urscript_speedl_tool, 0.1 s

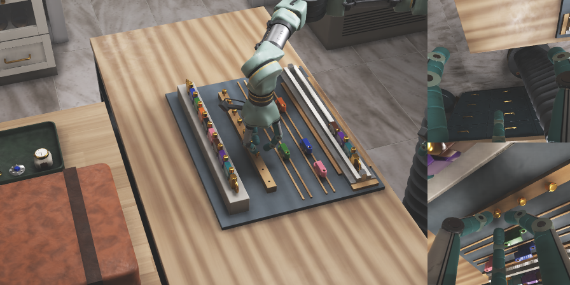R 94 1182 1281, 0 100 0, 67 0 74, 21, tips 0 -18 147, 16 9 147, -16 9 146. L 463 961 956, 0 100 0, -64 0 77, 142, tips 0 82 147, 71 -41 147, -71 -41 147. Base. Camera 2136, -1 67 74, 100 2 0

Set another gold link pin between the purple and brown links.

speedl(in_tool([0.006, -0.005, 0.051, 0.00, 0.00, 0.00]), a=5) # right
rq_move(218) # right
set_thumb([0.000, 0.000, 0.000]) # right
set_index([0.000, 0.000, 0.000]) # right
set_middle([0.000, 0.000, 0.000]) # right
speedl(in_tool([0.000, 0.000, 0.000, 0.00, 0.00, 0.00]), a=5) # left
rq_move(0) # left
set_thumb([0.000, 0.000, 0.000]) # left
set_index([0.000, 0.000, 0.000]) # left
set_middle([0.000, 0.000, 0.000]) # left
set_base([0.000, 0.000, 0.00])
